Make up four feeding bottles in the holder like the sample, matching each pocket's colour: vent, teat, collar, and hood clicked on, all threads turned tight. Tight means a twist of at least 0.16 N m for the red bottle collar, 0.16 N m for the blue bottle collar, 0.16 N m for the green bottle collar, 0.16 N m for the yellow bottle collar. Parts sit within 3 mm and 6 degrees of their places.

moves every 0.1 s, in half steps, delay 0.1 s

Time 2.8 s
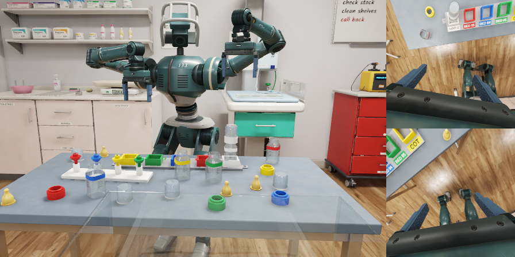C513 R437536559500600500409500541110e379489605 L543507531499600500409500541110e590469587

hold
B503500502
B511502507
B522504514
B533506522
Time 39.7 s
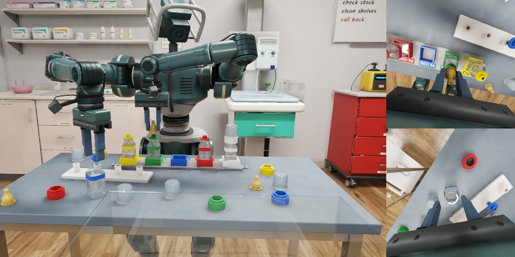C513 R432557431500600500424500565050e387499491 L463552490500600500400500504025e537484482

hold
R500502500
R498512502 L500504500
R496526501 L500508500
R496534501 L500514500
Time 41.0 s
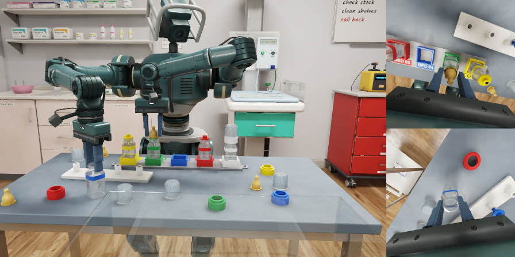C513 R431566432500600500424500565033e386503491 L463557490500600500400500504039e536487481

R500500500500500500493 L500492500
L500462500
L501426496500498500519
L509406486500484500500
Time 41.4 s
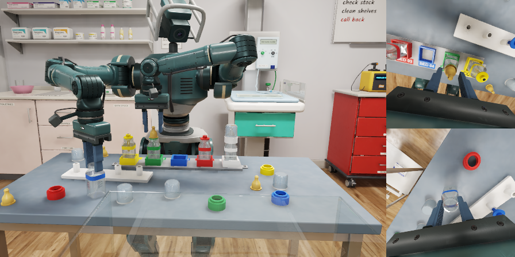C513 R431566431500600500424500565033e386503491 L463548489500600500400500503040e537483482

L521410467500470500500e529454520
L541460437500464500500
L559520412500464500500
L568550397500464500500
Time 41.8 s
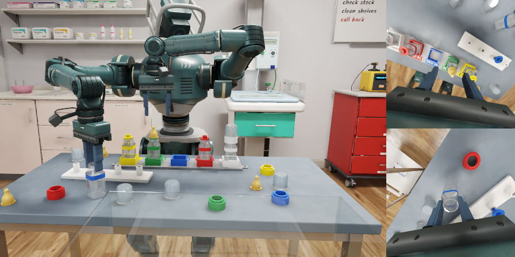C513 R431566432500600500424500565033e386503491 L471539477500600500402500479058e546480484

L568552397500464500500
L565550401500464500500
R504496503500498500500 L565552399498464500500e529532498
R514478513500488500500 L568552397498464498500e519528498
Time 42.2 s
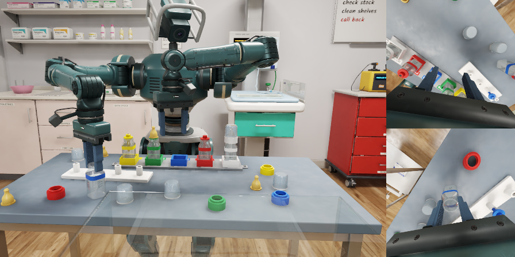C513 R431565432500600500424500565033e386503491 L486550454499600500412500452058e555488484

R527458528500476500500 L568552397500464498500e511530496
R552452555500472500500 L565550399498464500500
R576458581500472500500 L565550399498464500500
R585466593500472500500 L565550399498464500500
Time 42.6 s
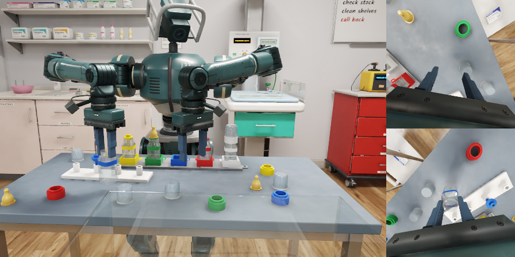C513 R442556443500600499413500549033e385498492 L501561432500600501429500430058e556495482

R589474594502470498500e519474496 L563552402498464500500
R591484594502470498500 L548550426498472500500
R593492596502472500500 L530546451498480500500
R590494598500472500500 L511526476498490500500
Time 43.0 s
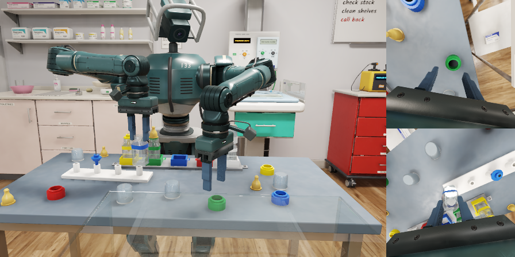C513 R462552464500600500404500528033e392493490 L513572416500600501446500416058e550505479

R591494596500470498500 L502508492
R589496594502470498500
R582500588502472500500 L498500500500500500500
R559510563500478500500
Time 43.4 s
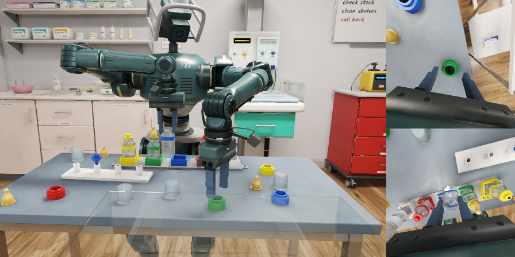C513 R480551484500600500400500506033e406492487 L513573415500600500447500415058e549506479

R535516538500484498500
R515512517
R505504505500498500500
hold
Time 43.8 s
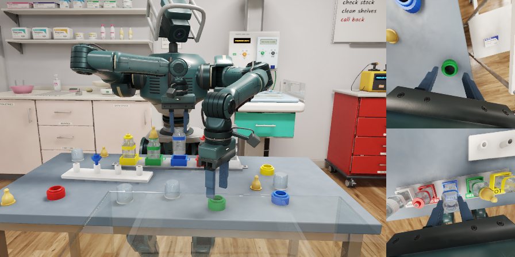C513 R485554490500600500400500499033e411493486 L513573415500600500447500415058e549506479

hold
R498508498500498500500 L502516502
R498516498 L502532502
R500526500 L502540502
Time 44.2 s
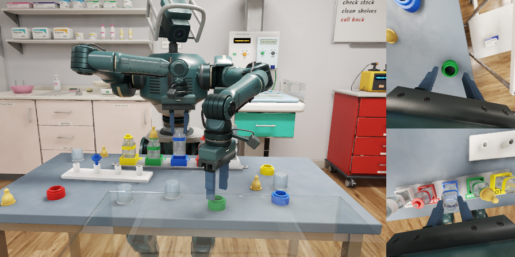C513 R485555489500600500400500498033e411494486 L513577415500600500447500415058e549507479

R500532500 L500538500
R500532500e502508498 L500528500
R500526500 L500516500500500500479
R500516500
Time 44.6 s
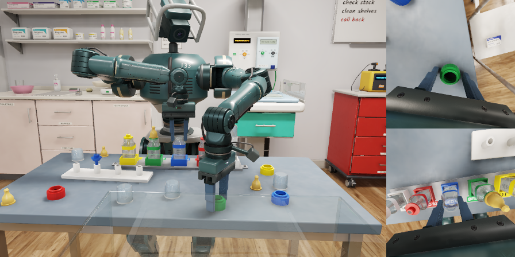C513 R485562489500600500400500498033e411496485 L513583415500600500447500415053e548511479

R500510500500500500517
hold
hold
hold
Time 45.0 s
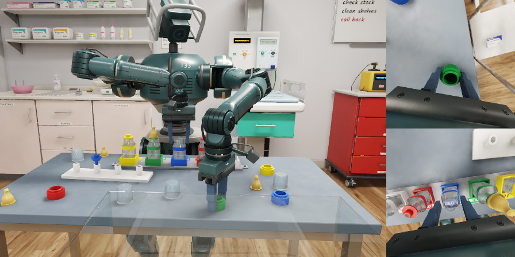C513 R485563489500600500400500498050e411497485 L513583415500600500447500415044e548511479

R498496500 L500500500500500500490
R495472497
R486442491500502500489
R460422474500506500500
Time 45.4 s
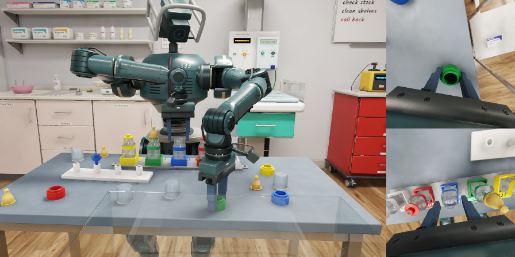C513 R484557488500600500400500499048e409494486 L513583415500600500447500415044e548511479

R433422458500510500500 L497498504500494500500
R410454443500514500500 L489484516500464500500
R395492434500514500500 L479468533498434500500
R392516431500514500500 L461454560500420500500
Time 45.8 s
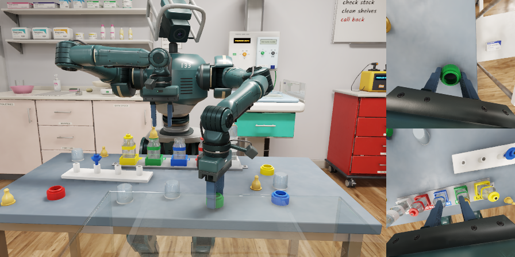C513 R466547477501600500400501508039e392491491 L511580419500600500470500405044e551507480

R393524432500514502500 L445446583500418500500e525440509
R393526432500514502500 L438442594500418500500e516432511
R392526431500514502500 L435442599502416500500e508440512
R392524431500514500500 L435442599502416500500
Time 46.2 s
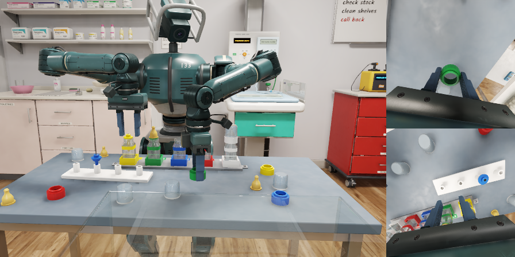C513 R442552462500600500402500518039e376496498 L498568438500600499531499405044e556494482

R390526431500516500500e458516528 L433440599502414498500
R390526431500516502500e469512522 L433440599502414498500
R392524429498514502500e478512516 L433440599500416500500
R392524429498514502500 L433440599500416500500
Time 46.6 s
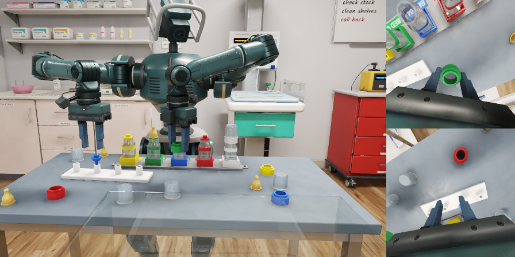C513 R418558446500600501404500529039e369500503 L483555459500600500581500442044e551481485

R390526431500514502500 L433440599500414500500
R392526431500514500500 L433442599500414500500e448430526
R392526429498514500500 L435446597502414500500e440430533
R397524432498514502500 L447480579502418500500
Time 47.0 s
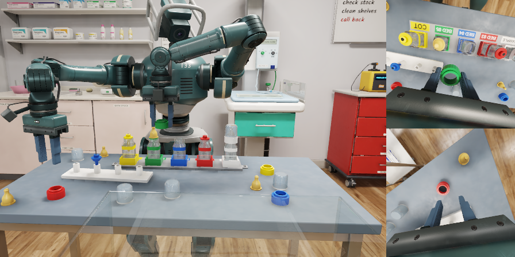C513 R394563431501600501408501540039e370504502 L469542481500600500600500502044e540466491

R405526436500514502500 L459522559500420500500
R430528451498512502500 L477542532500432500500
R457530469498508502500 L491540513500448500500
R481518484498504502500 L500524502502470500500
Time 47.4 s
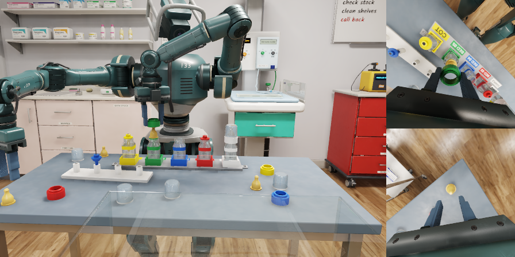C513 R377570421500600500412500548039e378509495 L463549489501600500586500550044e531462493

hold
R502500498500500500500 L500502500500498502500
hold
hold
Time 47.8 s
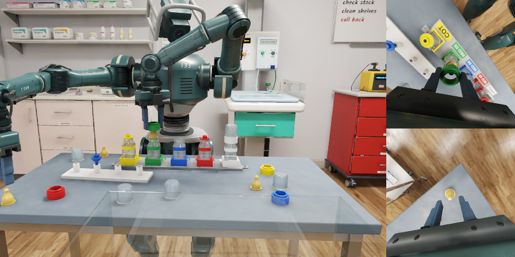C513 R377570420500600500412500548039e379509495 L463550490500600500584500555044e531462493

L498508502
L495518503
L497526504
L500530502
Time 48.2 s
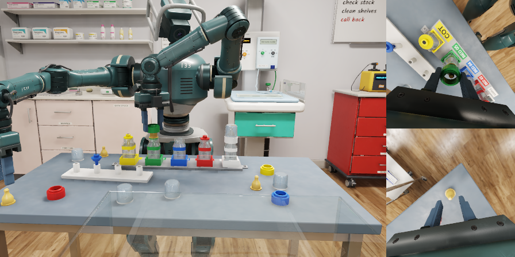C513 R377570420500600500412500548039e379509495 L462553490500600500584500555044e529464492

L500524500
L500516500
L500508500
hold
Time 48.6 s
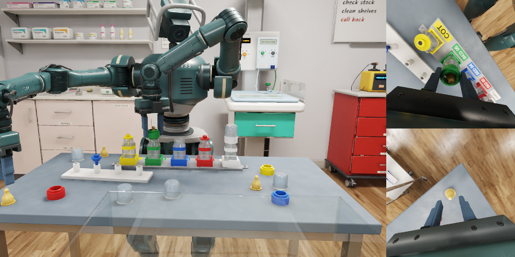C513 R377570420500600500412500548039e379509495 L462557490500600500584500555044e528465491

hold
L500500500
L500494500
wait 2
L502502500
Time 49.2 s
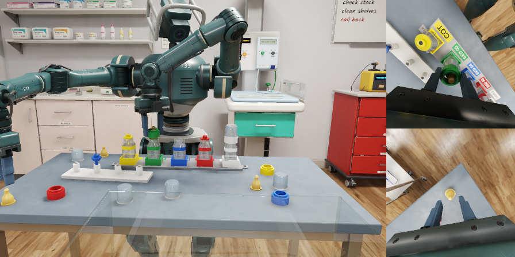C513 R377570420500600500412500548039e379509495 L463556490500600500584500555044e528465492

L502506500
L500508500
L500506500
hold
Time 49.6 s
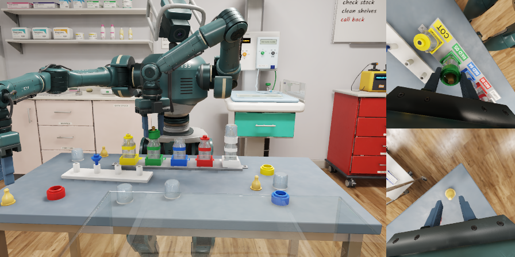C513 R377570420500600500412500548039e379509495 L463557490500600500584500555044e528465491

hold
hold
R500522498 L500508502500454498500
R502544498 L500514502500422498500
R502554500 L498510500500484500500
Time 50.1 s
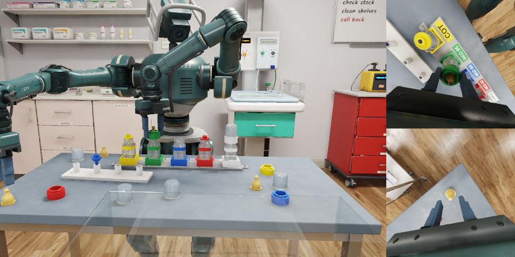C513 R377573420500600500412500548039e380512494 L463558490500600500570500572044e525463493

R500550498 L500504500500568502500
R500536498 L502504502502606500500
R500522500500500500482 L500504500502614500500
R500508500 L500504500502614500500
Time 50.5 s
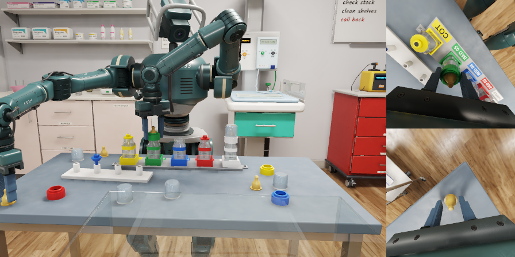C513 R377583420500600500412500548039e381516494 L463559490500600500594500534044e529469489

L500504500502614500500
L500504500502614500500e511528484
L500504500502614500500
R498500500500500500495 L500504500500614502500
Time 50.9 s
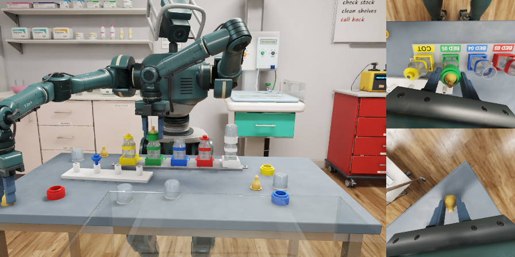C513 R377583420500600500412500548025e382516494 L463559490500600500588500453044e532475485

L500504498502614502500
L500504498502614500500
R502498502 L498504498500614500500
R510484510500492500500 L498504498500614502500e508522491
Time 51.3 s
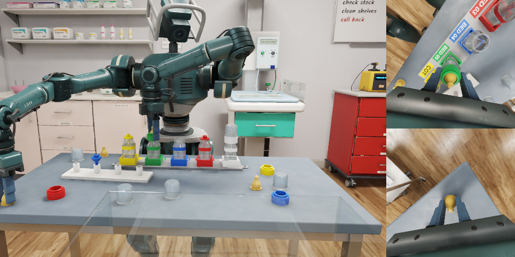C513 R377583420500600500412500548025e381516494 L463559490500600500524500403044e534482482

R520466520500484500500 L498504498500614502500
R537452540500482500500 L498504500500606502500
R552448557500482500500 L498504500500598502500
R563444570500482498500 L498504500500598502500
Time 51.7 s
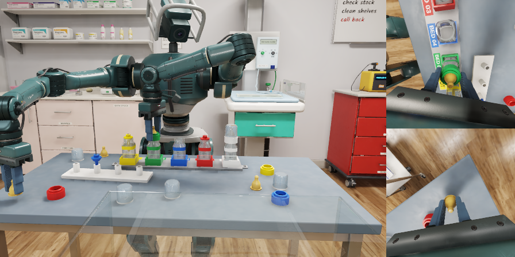C513 R383575426500600499408500538025e370509501 L463559490500600500447500415044e535486481

R572440578502480498500 L496504499502606502500
R577436583502480500500 L496504499502612502500e505518495
R579434585502480500500e476462530 L496504499502614502500
R575436583502478498500 L496504499500616502500
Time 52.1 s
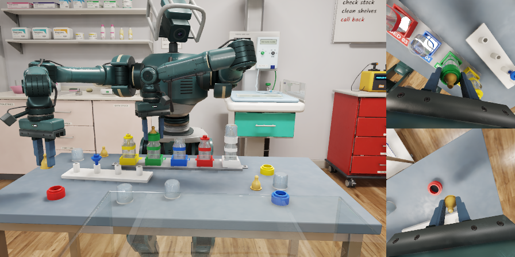C513 R399562443499600499403500524025e362502509 L463559490501600500403501477044e535489480

R568444575502478498500 L496504499502614502500
R557462561502482498500 L496504499502614502500
R539486540502486498500 L498504502502614502500
R522500523 L498504502502614502500
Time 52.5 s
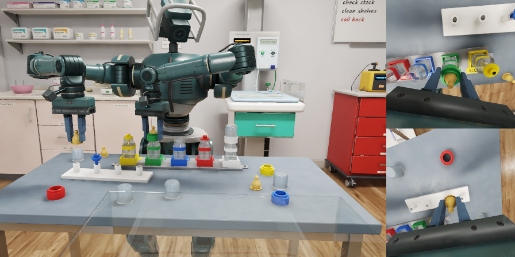C513 R413552458500600500400500509025e360498512 L463559490501600500418501558044e536494479

R508502510500496500500 L498502502502614502500e502510498
R502500502500498500500 L498502502502590502500
L498502502502544502500
hold
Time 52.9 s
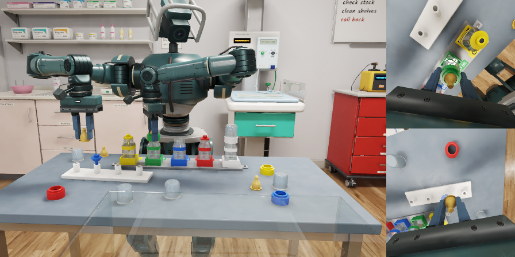C513 R414552461500600500400500506025e360498512 L463560490501600499474501597044e536495479

hold
L498502500502502500510
hold
hold
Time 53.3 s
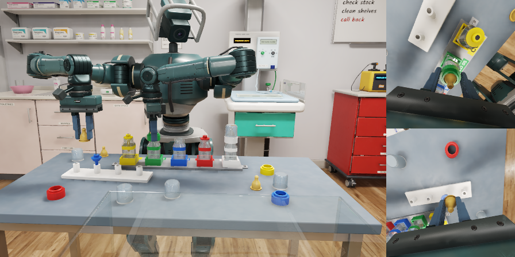C513 R414552460500600500400500507025e360498512 L463560490501600500477500597054e536495479

L500500500
L500500500500492502500
L500500500500452502500
L500500500500410500500
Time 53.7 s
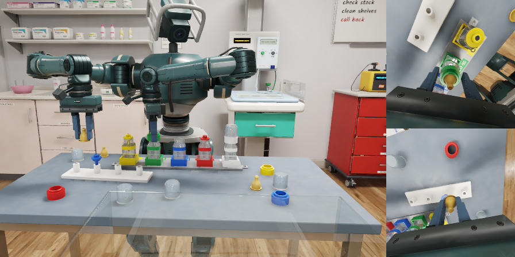C513 R414552460500600500400500507025e360498512 L463560490500600500470500595054e536495479

L502500500500390498500
L502500500500384498500e497482504
L500500500500382500500
L498500500498384500500
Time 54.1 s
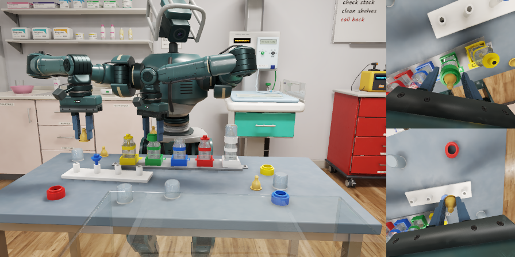C513 R414552460500600500400500507025e360498512 L463560490500600500409500542054e536492479

L500500500500386498500
L500500500500384500500e497480505
L500500500498384500500
L502500500500384500500
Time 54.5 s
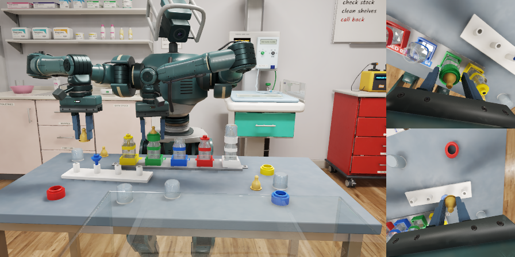C513 R414552460500600500400500507025e360498512 L463560490500600500409500458054e535488480

L500500500500384500500
L500500500500384500500e494476507
L500500500500384500500
L500500500500384498500
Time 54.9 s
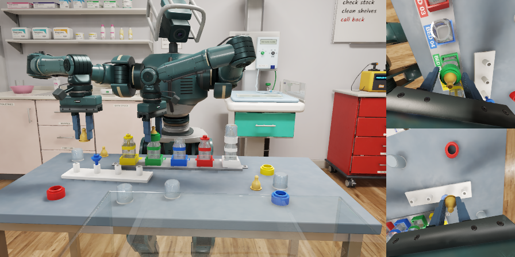C513 R414552460500600500400500507025e360498512 L463560490500600500474500403054e534484482

L500500500500384498500
L500500500498384500500e489470512
L500500500498386500500
L500500500500386500500
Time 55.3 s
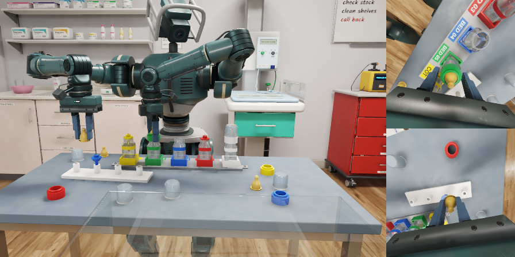C513 R414552460500600500400500507025e360498512 L463560490500600500557500418054e532478484

L500500500500384500500
L502500500500390498500e487468516
L500498500500424500500
L500500500500458500483
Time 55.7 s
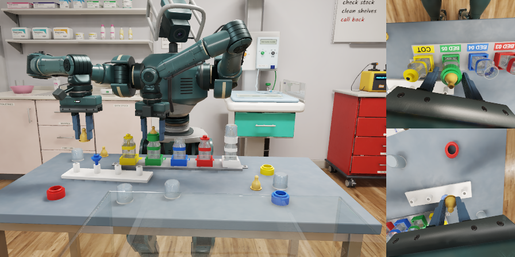C513 R414552460500600500400500507025e360498512 L463560490500600500599500485054e530472487

L500502500500484500500
hold
hold
L500498500500508500500
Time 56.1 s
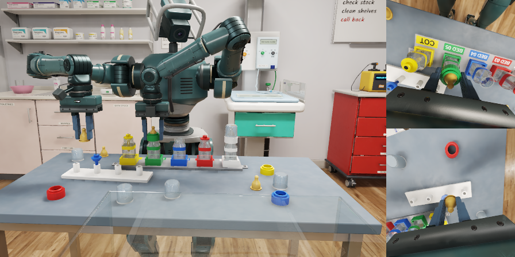C513 R414552460500600500400500507025e360498512 L463560490500600500600500497044e530472487

L500500500500550500492
L498500500500594500500
L498500500500612502500
L500500500502618502500
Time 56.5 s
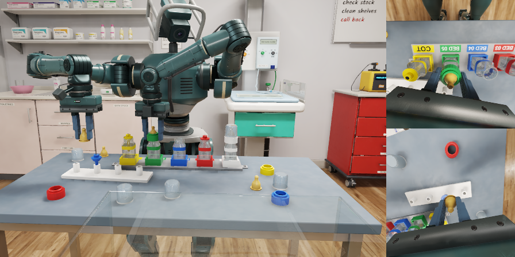C513 R414552460500600500400500507025e360498512 L463560490501600500588499452043e532477484

L498500500502620502500
L498500500500618502500e508522491
L498500500500616502500
L498500500502616502500
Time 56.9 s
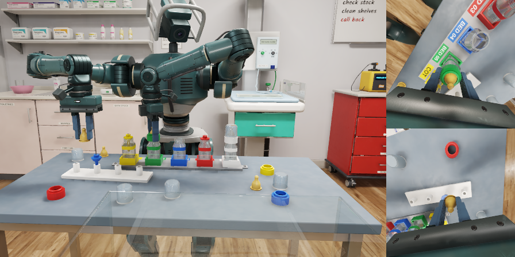C513 R414552460500600500400500507025e360498512 L463560490501600500518500402043e533482482

L498500500502618502500
L498500500502618502500
L498500500500618502500e505516495
L498500500500620502500
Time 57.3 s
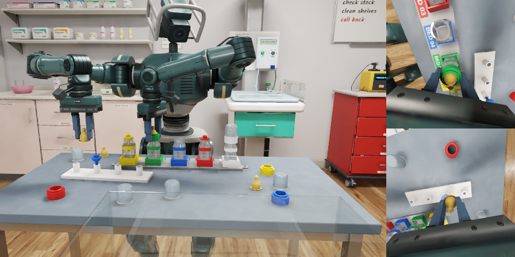C513 R414552460500600500400500507025e360498512 L463560490501600500435501424043e535488480

L498500500500618502500
L498500500502618502500
L498500500502618502500
L498500500500618502500e500512498
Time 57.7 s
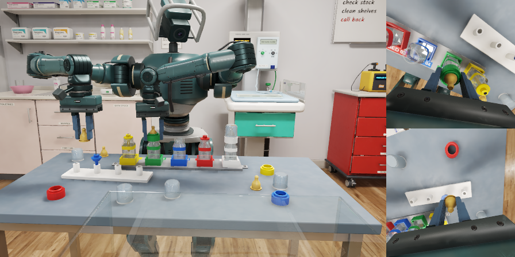C513 R414552460500600500400500507025e360498512 L463560490501600500400501502043e536492479

L498500500500620502500
L498500500500620502500
L498500500502620502500
L498502500502610502500
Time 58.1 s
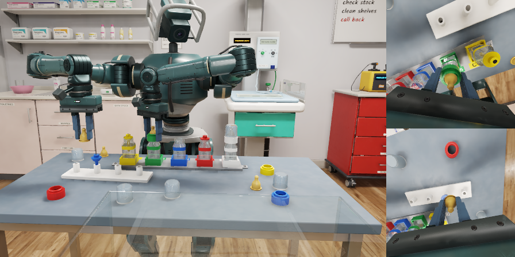C513 R414552460500600500400500507025e360498512 L463560490501600500439500579043e536495479

L498502502500568502500e500500500
L498500502500524502500
hold
hold
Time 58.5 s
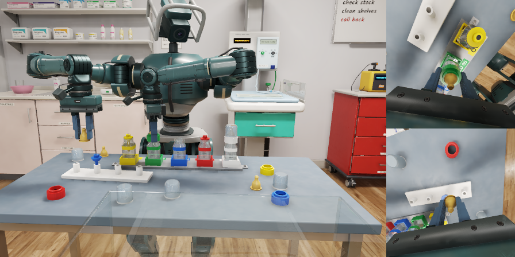C513 R414552460500600500400500507025e360498512 L463560490500600500477500597043e536496479

L500500500500500500511
hold
L500500500
hold
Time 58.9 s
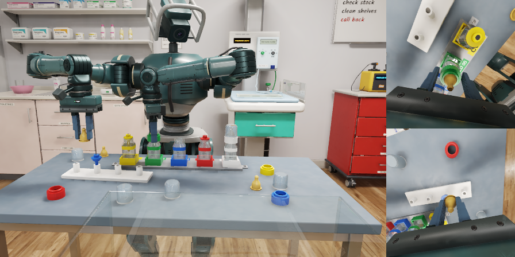C513 R414552460500600500400500507025e360498512 L463560490501600500477500597054e536495479

L500500500500492500500
L500500500500452500500
L500500500500408500500
L500500500500386500500
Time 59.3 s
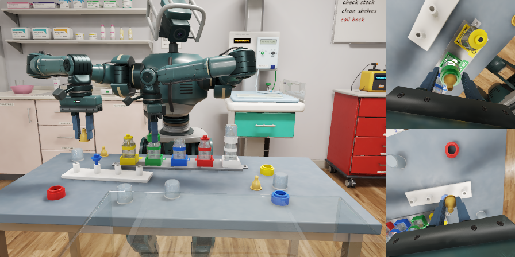C513 R414552460500600500400500507025e360498512 L463560490500600500454500589054e536495479

L500500500500384500500
L500500500500382500500e499482504
L500500500500384500500
L500500500500384500500
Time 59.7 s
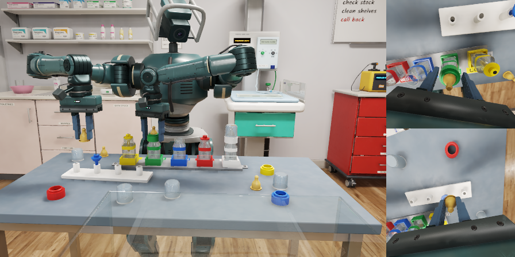C513 R414552460500600500400500507025e360498512 L463560490500600500402500521054e536492480

L500500500500384500500
L502500500500382498500e495478505
L502500500500382498500
L500498500498382500500
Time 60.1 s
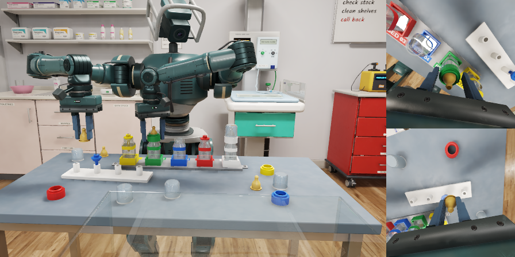C513 R414552460500600500400500507025e360498512 L463560490500600500422500438054e535488480

L500500500498384500500
L500500500500384500500e492476509
L500500500500384500500
L500500500500382500500
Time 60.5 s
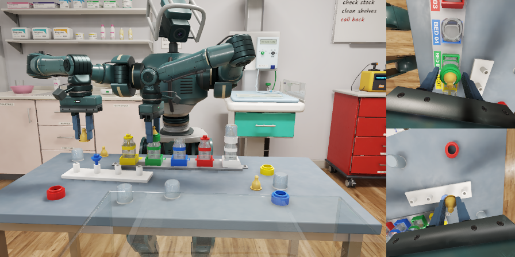C513 R414552460500600500400500507025e360498512 L463560490500600500497500400054e534483482

L500500500500384500500
L500500500500384498500
L500500500500390498500e489470512
L500500500498422500500
